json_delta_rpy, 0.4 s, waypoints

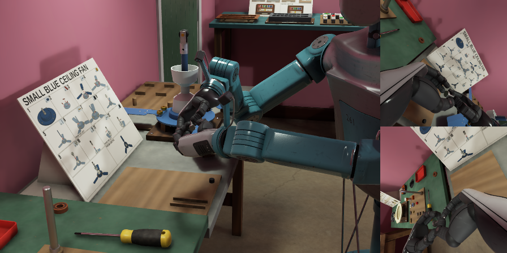R 670 14 201, 34 94 -6, 62 -27 -74, 0, tips 18 36 106, 19 52 108, 7 44 63. L 676 38 205, -26 -97 -2, -84 22 50, 24, tips 15 -27 124, 24 -66 125, 6 -66 126. Base. Camera 1016 1044 616, -29 -89 -36, -95 32 -2

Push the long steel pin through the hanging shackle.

{"right": {"position": {"x": 0.0, "y": 0.0, "z": 0.1}, "thumb": {"thumb_x": 0.9, "thumb_y": 4.1, "thumb_z": -1.9}, "index": {"index_x": 1.0, "index_y": -3.3, "index_z": -2.5}, "middle": {"middle_x": 0.0, "middle_y": 0.1, "middle_z": 0.0}}, "left": {"grip": 0.08, "thumb": {"thumb_x": 0.1, "thumb_y": -7.3, "thumb_z": 0.0}, "index": {"index_x": 0.0, "index_y": 8.6, "index_z": 0.1}, "middle": {"middle_x": 0.0, "middle_y": 10.0, "middle_z": 0.0}}, "base": {"forward": -0.1, "left": 0.0, "turn_left": 0.0}}
